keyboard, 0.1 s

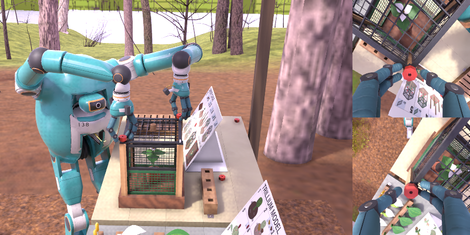R -183 673 1347, -1 100 0, 79 1 62, 37, tips 0 -28 145, 12 26 146, -12 27 147. L 27 674 1559, -1 100 0, -57 -1 82, 37, tips 0 28 145, 12 -26 146, -12 -27 147. Base. Camera 974, 1 40 92, 100 -2 0

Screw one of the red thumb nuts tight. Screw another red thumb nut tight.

R> d1 q13 L> q13
